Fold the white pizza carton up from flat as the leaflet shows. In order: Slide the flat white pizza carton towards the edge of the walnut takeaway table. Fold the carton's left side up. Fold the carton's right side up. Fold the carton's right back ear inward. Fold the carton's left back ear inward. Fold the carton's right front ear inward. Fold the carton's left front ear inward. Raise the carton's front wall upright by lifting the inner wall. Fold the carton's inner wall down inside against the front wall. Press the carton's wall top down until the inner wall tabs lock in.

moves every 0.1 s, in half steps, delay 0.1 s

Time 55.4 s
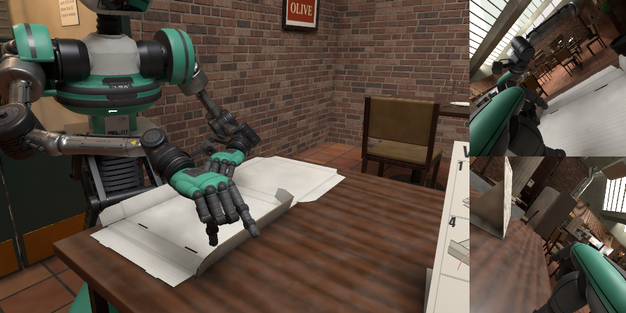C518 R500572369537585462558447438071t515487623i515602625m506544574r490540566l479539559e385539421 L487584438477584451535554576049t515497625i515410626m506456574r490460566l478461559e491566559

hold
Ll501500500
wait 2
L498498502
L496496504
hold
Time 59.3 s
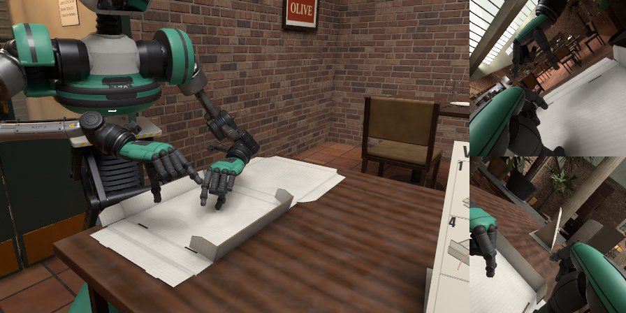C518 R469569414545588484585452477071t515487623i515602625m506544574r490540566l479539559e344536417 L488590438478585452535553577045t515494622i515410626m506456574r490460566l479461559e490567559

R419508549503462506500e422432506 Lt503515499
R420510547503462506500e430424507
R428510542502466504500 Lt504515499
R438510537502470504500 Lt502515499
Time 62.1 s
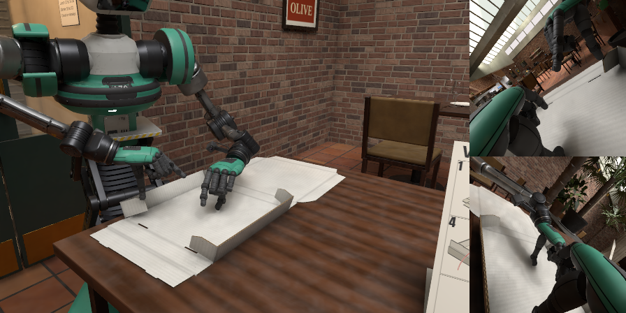C518 R456576441542590510588457521069t516489623i515603625m506544574r490540566l479539559e349498410 L488590438478585452535553577046t515494621i515410626m506456574r490460566l479461559e489566559

R506438501 L498442500
R500446502 L500418500t501501501
R498458502 L498416500t500492503
R500476500 L498446500t499490503
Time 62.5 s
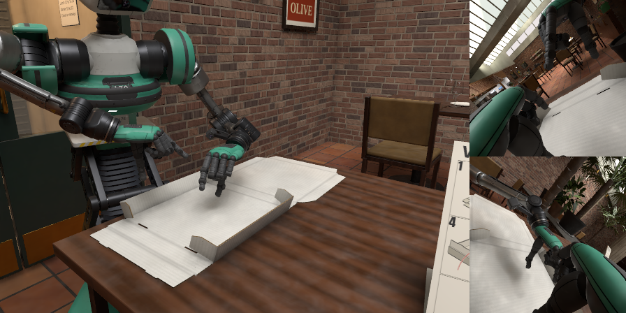C518 R458564441541591510588458521070t515488623i515603625m506544574r490540566l479539559e348487412 L487578438477584451535554577057t517505622i515410626m506456574r490460566l479461559e492565559

R500492500 L500480500t498494502
hold
hold
hold
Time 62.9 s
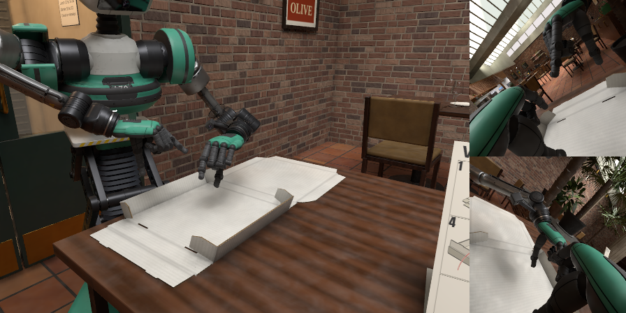C518 R458562441541591510588458521071t515488623i515603625m506544574r490540566l479539559e348484413 L487573438477584451535554576049t515497624i515410626m506456574r490460566l479461559e494563559

B495496500
L500500500 B487488500
B477479500
B470473500
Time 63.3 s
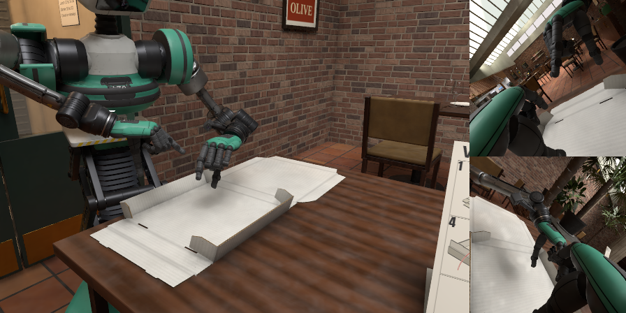C518 R454563442541591510588458521071t515488623i515603625m506544574r490540566l479539559e345484413 L484574439477584451534555576049t515497624i515410626m506456574r490460566l479461559e491563560

B466470500
B467470500
B470473500
B477479500
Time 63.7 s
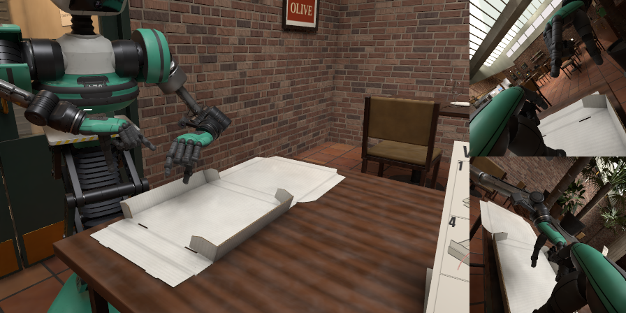C518 R435562447542590510588457521071t515488623i515603625m506544574r490540566l479539559e327484418 L464573444477584450535554576049t515497624i515410626m506456574r490460566l479461559e474563564

B487488500
hold
hold
hold
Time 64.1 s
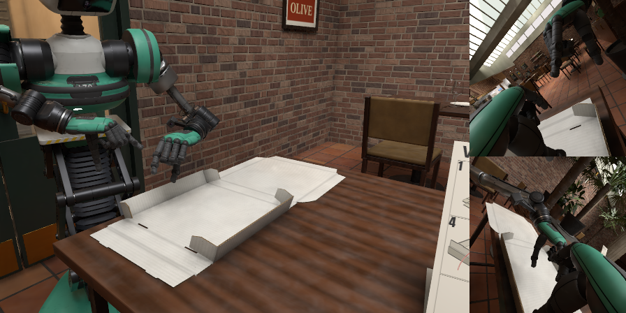C518 R429562448542590510588457521071t515488623i515603625m506544574r490540566l479539559e319484420 L458573445478584450535554576049t515497624i515410626m506456574r490460566l479461559e466563566

hold
hold
hold
hold
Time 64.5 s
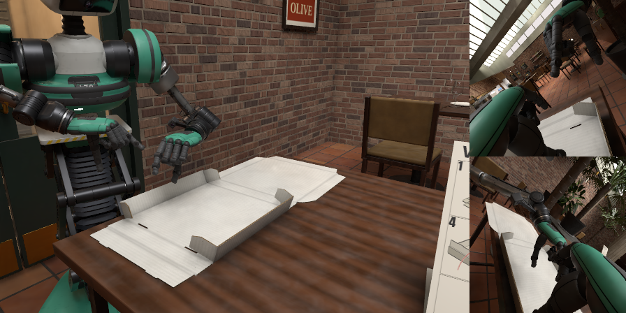C518 R429562448541591510588457521071t515488623i515603625m506544574r490540566l479539559e319484420 L459573445477584450535554576049t515497624i515410626m506456574r490460566l479461559e466563566

hold
R504512483499498508500t500505502i500494501 L512488495500488500500
R504524463498494516500t500511502i500489501 L523474490500474500500
R510532443494496521500t500511501i500490500 L535476484500468500500
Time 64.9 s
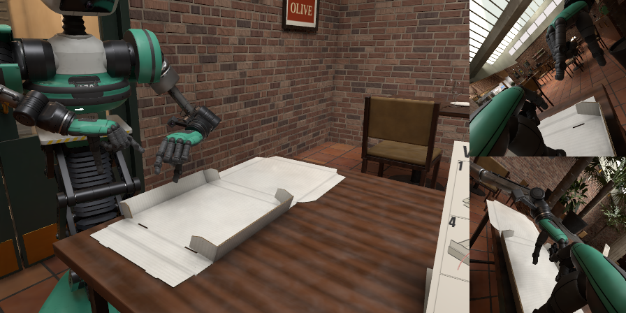C518 R430564446538592509589461522065t515490624i515598626m506544574r490540566l479539559e320485419 L461572444480584449530554578049t515497624i515410626m506456574r490460566l479461559e466563566

R514536426490500523500t500511500i500494499 L544488481500468500500
R525532413488506519500t500509495i500493490 L548496479500470500500
R534524404485512514500t499510490i500490485 L550500479500470500500
R538520399483516508500t500509487i500497492 L550500479500468500500
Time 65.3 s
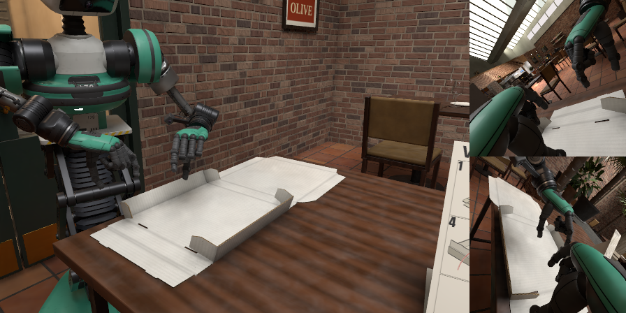C518 R433571430524597503594476523044t516506623i515585621m506544574r490540566l479539559e326486418 L470569440491584447512554583049t515497624i515410626m506456574r490460566l479461559e465564565

R539520397483516506500t500503494i500498493 L550502481500468498500
R542522399482516504500t500502496i500500499e562500499 L546510481500468498500
R540526405482514504500t500503500i501494497m500500499r500500499l500500499 L542520483500468498500
R534538420485510508500t500502496i500499498m500500501r499500500l500500501 L535530488500468500500
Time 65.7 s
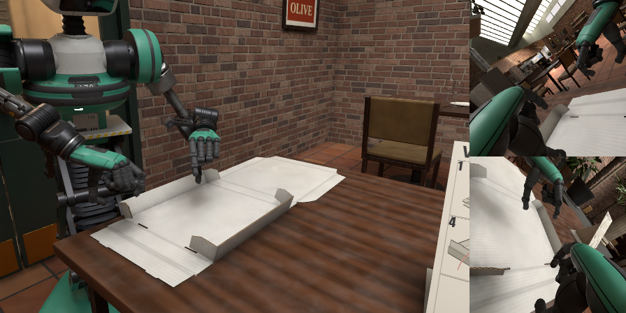C518 R441576408519598490597482515036t515512613i515581612m506544574r490540566l479539559e338487418 L481571436504584446493554584049t515497624i515410626m506456574r490460566l479461559e461568561

R524550437487508509500t500502499i500498500m500500499l500499500 L525538493500468500500
R512554463491506507500t500504499i500497500m500500497r500500498l500500498 L514542497500472498500
R503552486492504503500t500499499i500501500m501500500r500500501l501500500 L506542499500476498500
R500544498496502500500i500502499m500500501r500500501l500500501 L502536502500486498500
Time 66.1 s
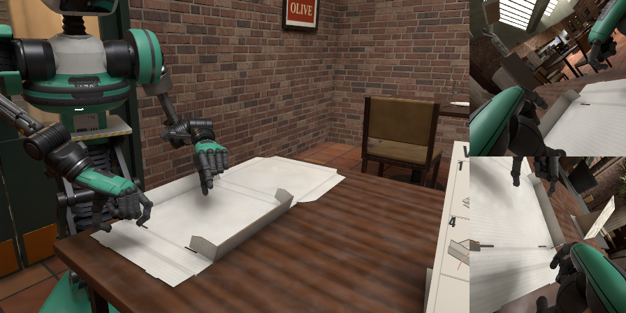C518 R445587397513598482599489511030t515516611i515577611m506544572r490540565l479539558e348492418 L486579435515584448476554581049t515497624i515410626m506456574r490460566l479461559e450574557

R500534500 L498528502
R500518498t500499499 L498516500
hold
hold
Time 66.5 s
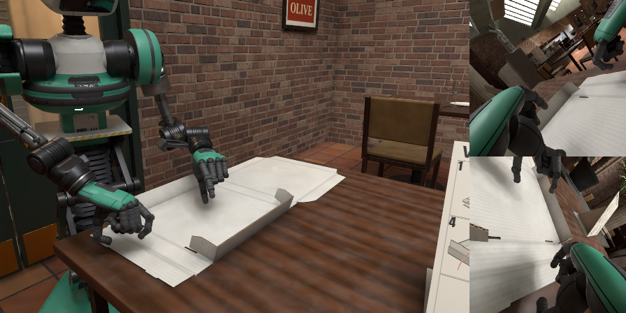C518 R445592397513597481599489511033t515514610i515580611m506544574r490540566l478539560e351497418 L486584435517584448473554580049t515497624i515410626m506456574r490460566l479461559e444575556

hold
R500500502
hold
Re496506498
Re487516495
Re481522494
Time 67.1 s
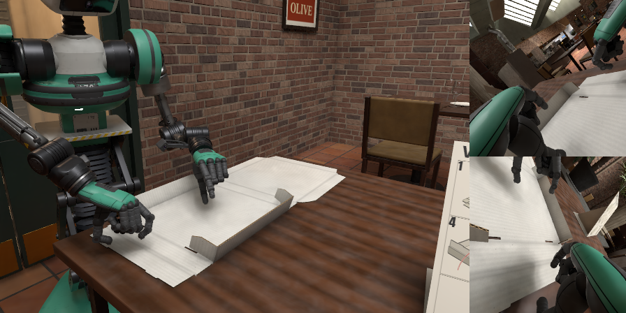C518 R445592397513597481599489511033t515514609i515580611m506544574r490540566l478539560e350497418 L486584435517584449473554580049t515497624i515410626m506456574r490460566l479461559e444575556

Re475532493
Re473540493
R498500500e469548493
R498500500e469552495
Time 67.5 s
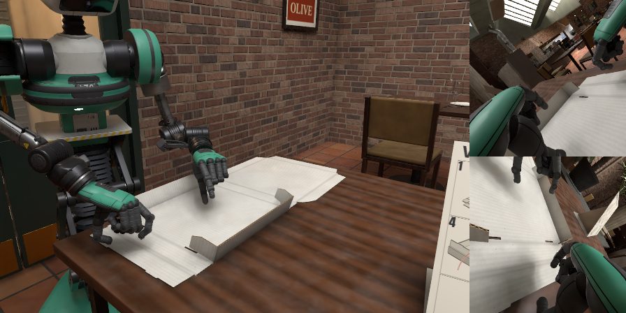C518 R445592397513597481599489511033t515514609i515580611m506544574r490540566l478539560e346503417 L486584435517584449473554580049t515497624i515410626m506456574r490460566l479461559e444575556

Re472558499
R500500500500500500500e474560503
Re477562506
R498502500e479562510
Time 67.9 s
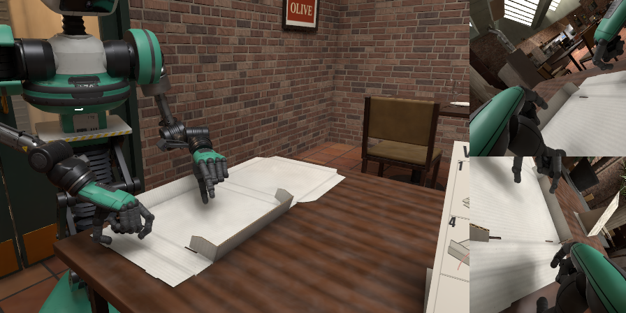C518 R445592397513597480599489511033t515514609i515580611m506544574r490540566l478539560e340514416 L486584435518584448473554580049t515497624i515410626m506456574r490460566l479461559e444575556

R498500500500500500500e483562514
Re488562517
Re492562519
R500500502500500500500e496562523
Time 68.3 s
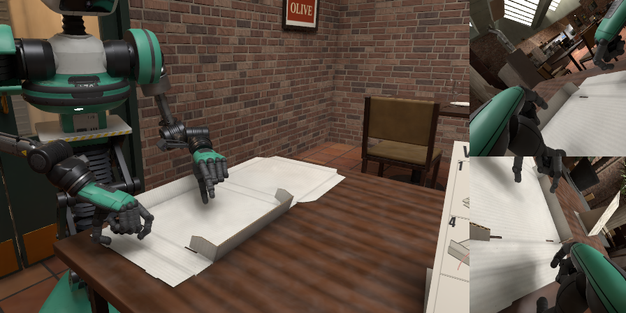C518 R445592397512597480599490511033t515514609i515580611m506544574r490540566l478539560e336527419 L486584435517584449473554580049t515497624i515410626m506456574r490460566l479461559e444575556

Re499562526
Re503560532
Re508560535
R500502500500500500500e509550531
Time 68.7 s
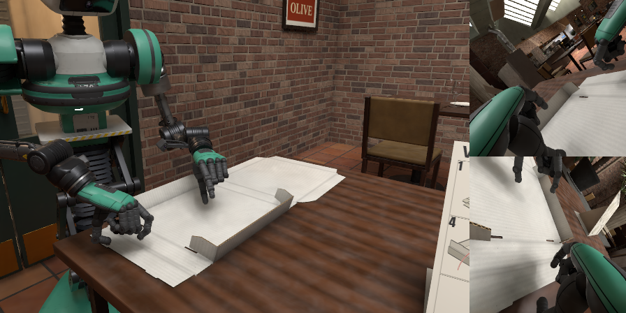C518 R445592397512597481599490511033t515514609i515580611m506544574r490540566l478539560e336540424 L486584435518584449473554580049t515497624i515410626m506456574r490460566l479461559e444575556

Re506530517
hold
hold
R500500502 L500502500
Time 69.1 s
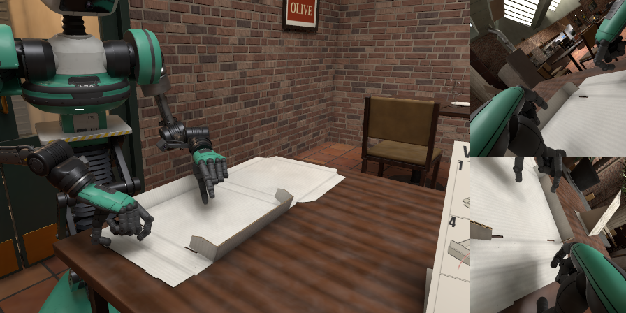C518 R445593397512597481599490511033t515514609i515580611m506544574r490540566l478539560e337547429 L486584435517584449473554580049t515497624i515410626m506456574r490460566l479461559e444576556

R500516500 L502520500
R500532500 L502540502
R504534504 L502542502
R507522509 L500534500
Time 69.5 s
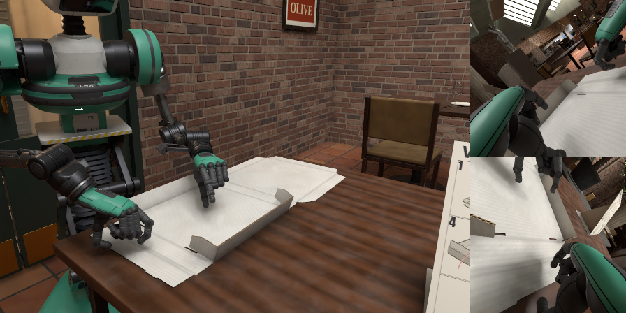C518 R445596397512597480599490511033t515514609i515580611m506544574r490540566l478539560e337548429 L486588435518584449473554580049t515497624i515410626m506456574r490460566l479461559e444575557

R514512517 L500528498
R520504522 L499532494t500503500
R518492516 L499538490t500506500
R513482509 L499542488
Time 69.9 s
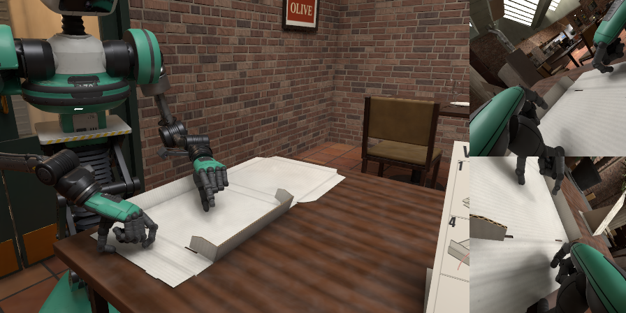C518 R447598399512597480599490511035t512512610i515580611m506544574r490540566l478539560e339549431 L486590436518584449474554580045t514493624i515410626m506456574r490460566l479461559e444575557

R499486490t506503499 L501544490t503507500
R490500477t507503499 Lt505508500
R492516479t506503499 Lt506510500
R501524490t501501500 Lt506512500
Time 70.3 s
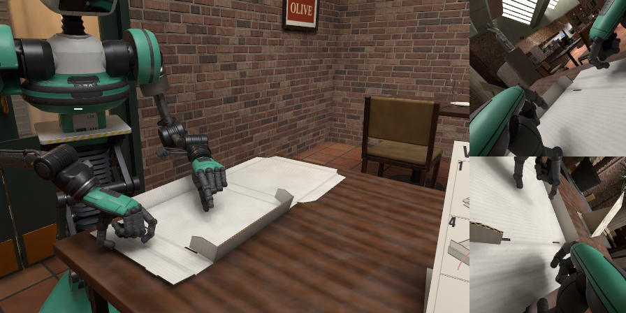C518 R446596399513597480599489512034t515513610i515580611m506544574r490540566l478539560e338548430 L485590435518585450473553580043t512491624i515410626m506456574r490460566l479461559e443576557

R515518508t499500500 Lt506513500
R524508518t498499500 Lt507513500
R522502516 Lt508514500
Lt508515500
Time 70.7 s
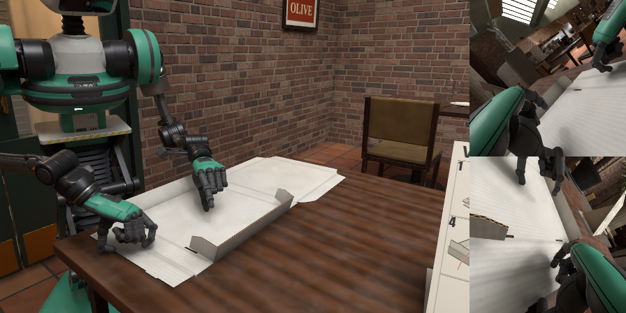C518 R446599400512597480599490511035t514512610i515580611m506544574r490540566l478539560e339549431 L485590435518585450473553580045t512493624i515410626m506456574r490460566l479461559e443576556

R513496505 Lt509515500
R513490505t505503499 Lt510515500
Rt506504498 Lt511516499
Rt507505498
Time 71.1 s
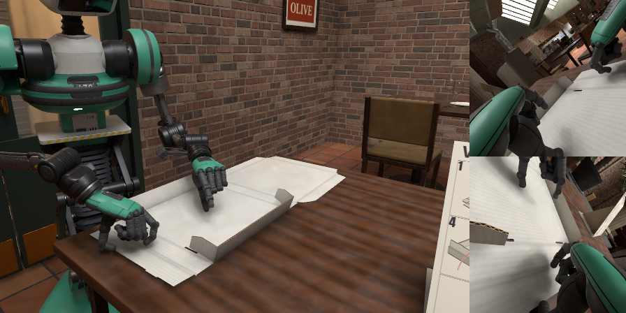C518 R447597400512597480599490511037t511510611i515580611m506544574r490540566l478539560e339549431 L485589435518585450474553580046t512494625i515410626m506456574r490460566l479461559e444576556

R512500503 Lt511516498
Rt507506497 Lt512517498
R513498505t508506497
R513486507503500490500 L499548492t512518497
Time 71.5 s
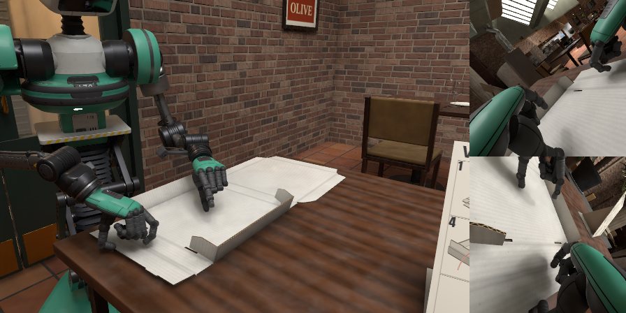C518 R447597400512597480599490512036t513511610i515580611m506544574r490540566l478539560e339549430 L486589435518585450474553581046t513494625i515410626m506456574r490460566l479461559e444576556

R513470507504500479500t508506497 Lt513518497
R515456510505502473500 Lt513518497
R518450516505502473500t508506497 Lt513518497
R525446526505500473500t507506497
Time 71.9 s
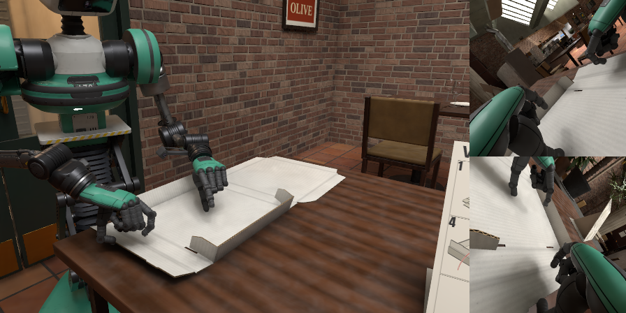C518 R447591400523595481597479511035t515512610i515580611m506544574r490540566l478539560e335550431 L486589435518585450474553581047t513495625i515410626m506456574r490460566l479461559e444575556

R532448533505500475500
R543454544504500483500 Lt512518497
R549466549
R552478551t504501500 Lt512518496
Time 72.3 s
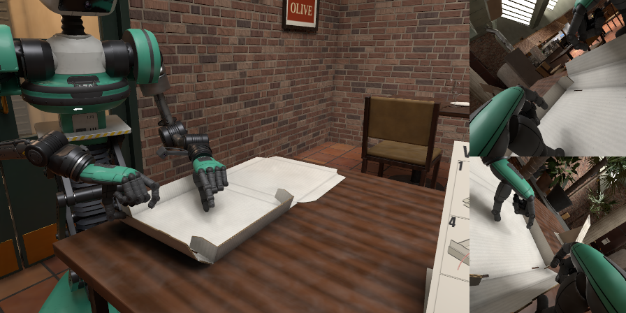C518 R452580406538591483592463511031t517516607i515580611m506544574r490540566l478539560e332551432 L486589435518585450474553581047t514495624i515410626m506456574r490460566l479461559e444575556

R545484548t503500501 L497548492t511518496
R529492531t501500501
R513500507t501500502 Lt506517497
R488510477t500500501 Lt507516498
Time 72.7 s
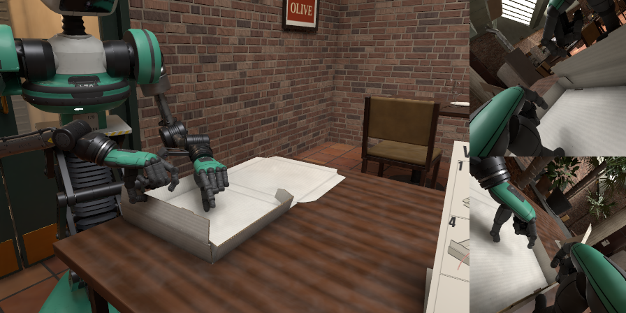C518 R460575416539591483592463511032t519515608i515580611m506544574r490540566l478539560e338552433 L486590435518585450474553580047t515495623i515410626m506456574r490460566l479461559e444575556

R469520453t499500501 L497544494t502513498
R464532443t499500501 L500544498t506514498
R468538447t498500501 L502540498t502514498
R473530457t498500501 L502520498t500514498
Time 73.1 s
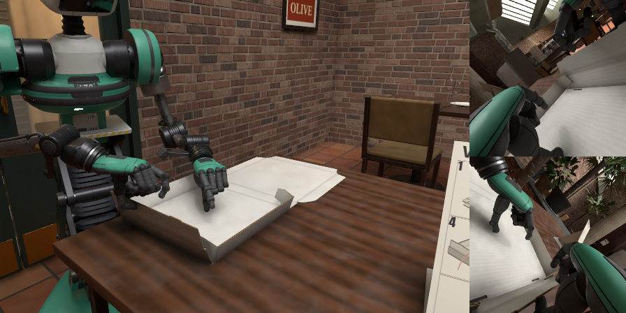C518 R454578409539591483592463511033t518514609i515580611m506544574r490540566l478539560e334551432 L486590435518585450474553580045t513493622i515410626m506456574r490460566l479461559e444575557

R478516464t498500500 L502496498t504515499
R485482475t499499500 L502470496
R491454487t499499500 L500452500t502512499
R494458497 L498458502t499500501
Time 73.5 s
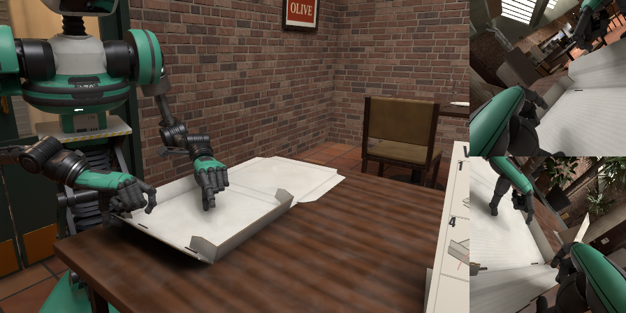C518 R450581402538591484592463511033t516514610i515580611m506544574r490540566l478539560e330551431 L486588435517585450473553581056t516504621i515410626m506456574r490460566l479461559e444576556

Lt498492503
Lt499491503
Lt501494502
Lt501497501
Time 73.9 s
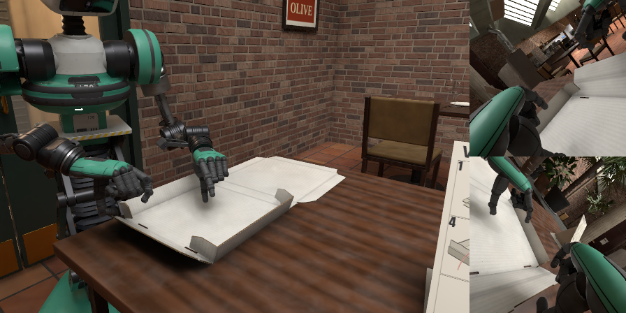C518 R449576401539591483592463511033t515514610i515580611m506544574r490540566l478539560e329549430 L486583435518584449473554580052t515500624i515410626m506456574r490460566l479461559e445575556

Lt500499500
hold
hold
hold
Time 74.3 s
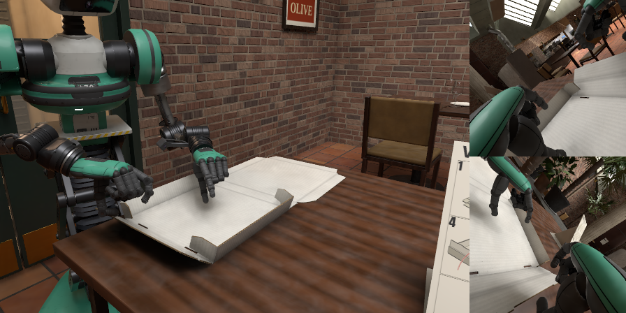C518 R449576401538591484592463511033t515514610i515580611m506544574r490540566l478539560e329549430 L486583435518584448473554580049t515497624i515410626m506456574r490460566l479461559e445575556

Ri500501502
Rt501496506i499507508
Rt502488512i499516513
Rt500480513i500521511
Rt497480507i501516505
Rt501486501i501505500
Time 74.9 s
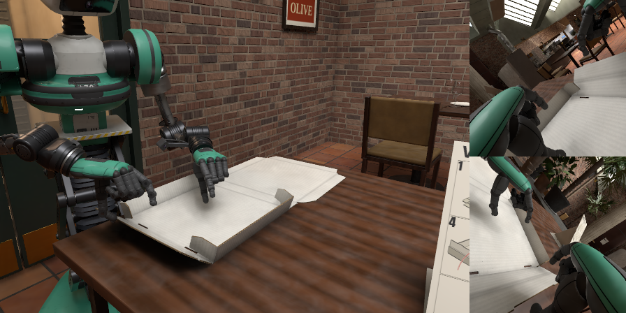C518 R449576401538591484592463511055t517501622i514598624m506544574r490540566l478539560e329549430 L486583435518584448473554580049t515498624i515410626m506456574r490460566l479461559e445575556

Rt500495499i501502499
Rt500498499
Rt499499500
Ri500501500
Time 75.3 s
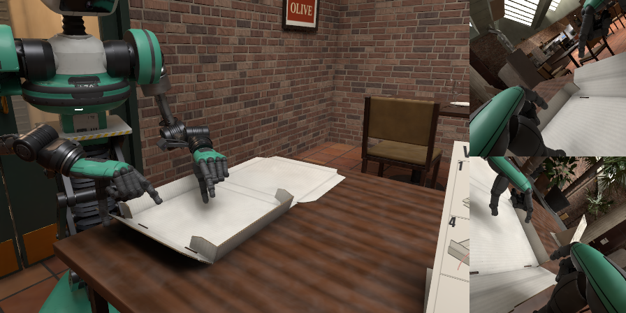C518 R449576401538591484592463511071t516488623i515605623m506544574r490540566l478539560e329549430 L486583435518584448473554580049t515498624i515410626m506456574r490460566l479461559e445575556

hold
hold
hold
R469502509504502504500t500505501i500489502e470492497 L515478490506492503500e490504465
R436502521511502507500t500510501i500483502 L534460476515482508500e501500432
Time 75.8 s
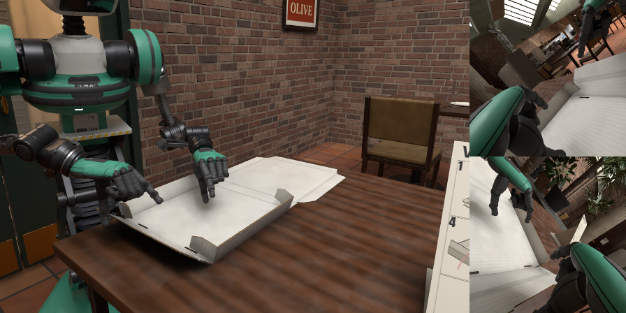C518 R449576401538591484592463511072t515488623i515606624m506544574r490540566l478539560e329549430 L486583435518584449473554580049t515498624i515410626m506456574r490460566l479461559e445575556

R412502525515502508500t500513501i500484501 L556464460519478510500e537486416
R404504528517500510500t500513500i500488500 L577486450521476510500e555474410
R404506528517500512500t500512500i500495500 L589500446521476510500e553466408
R409508530515502512500t499506500i499496500 L583504447519478510500e558456417
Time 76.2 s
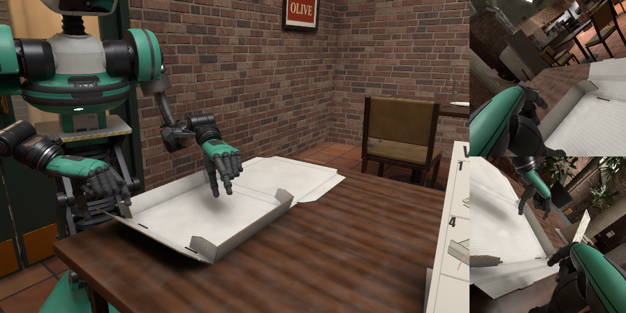C518 R433577406533594491594467506049t516501624i515587625m506544574r490540566l478539560e315546431 L497578428518591462459542581050t515498624i515410626m506456574r490460566l479461559e450573540

R420508525513502509500i500499500 L570508456515482506500e549456434
R438514521511500507500t500505500i500494500r500500499l501500499 L555512468513486505500
R463520512t500502500i500499500r501500500l501500500 L534520480506492501500
R483526506t500503500i500497500r501500500 L515526490502496500500
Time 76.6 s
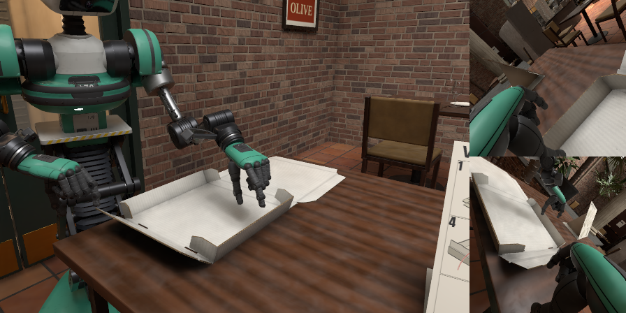C518 R416579412527596499596473502040t515508624i515583625m506544574r490540566l478539560e300540434 L512580419516595475446530579050t515498624i515410626m506456574r490460566l479461559e459565525

R494520501502500502500i500502500r500500501 L506520497
Rr499500500
hold
hold
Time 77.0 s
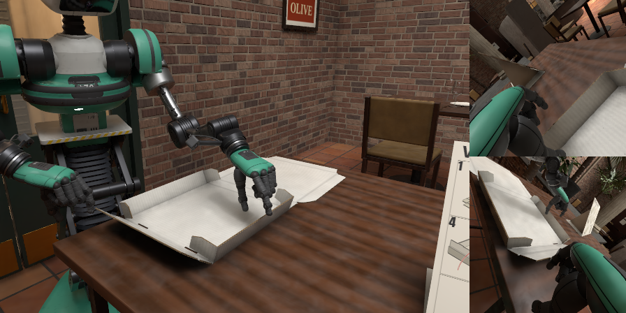C518 R414582412526597501597474502037t515511624i515583625m506544574r490540566l479539560e299540435 L514583418517596476445529578050t515498624i515410626m506456574r490460566l479461559e460564524

Rm499497496r500499495l500499495
Rm499499494
Rm499499494r500499495
Rm500499494r500499496
Rm500498495
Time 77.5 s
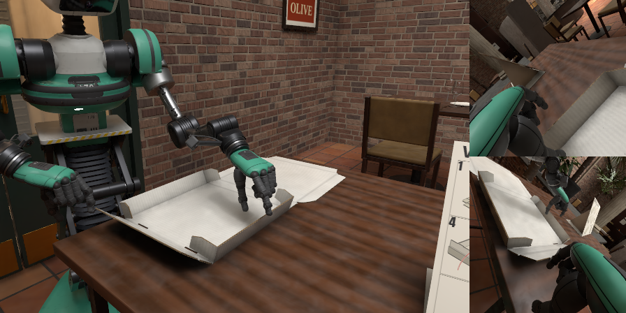C518 R414582412526597501597474502037t515511624i515583625m505542569r490539562l479538556e299540435 L514583418517596476445529578050t515498624i515410626m506456574r490460566l479461559e459564524

hold
Rm500499499
hold
Rl501500500
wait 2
R502500498 L500522500
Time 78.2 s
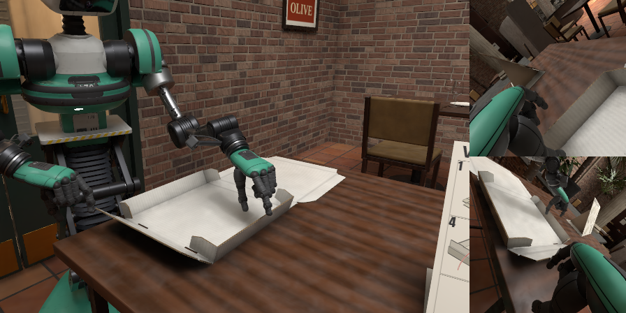C518 R414582412526597501597474502036t515511624i515583625m505540564r490538559l479538555e299540435 L514583418517596476445529578050t515498624i515410626m506456574r490460566l479461559e459564524

R504502496 L502544498
R506518497500500498500 L502554500
R504534504500500496500 L502546500
R507534513499502494500 L498540500500504500500
